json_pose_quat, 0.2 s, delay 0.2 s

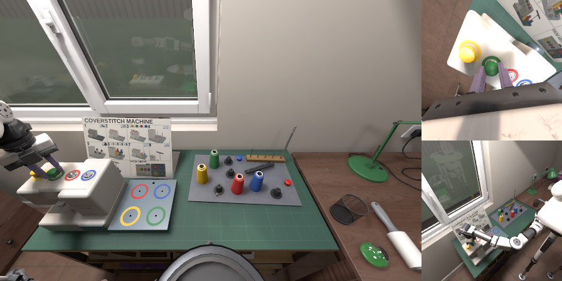R 563 530 243, 0 -1 -100, 75 -66 0, 28. Base. Head 0 42. Camera 254 0 659, 74 0 -67, 0 -100 0
{"arm": {"position": [0.563, 0.530, 0.243], "rotation": [0.002, 0.912, 0.411, -0.003], "gripper": 0.028}, "base": [0.000, 0.000, 0.000], "head": [0.001, 0.732]}

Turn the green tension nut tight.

{"arm": {"position": [0.563, 0.531, 0.245], "rotation": [0.003, 0.865, 0.501, -0.001], "gripper": 0.043}}
